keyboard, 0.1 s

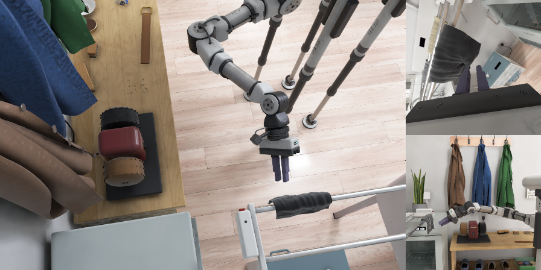R 251 1031 276, 14 50 -85, -70 66 28, 15. Camera 2147, 1 93 37, 100 -1 0

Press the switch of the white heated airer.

> a11 r5 s4 i1 e2 l3 x3
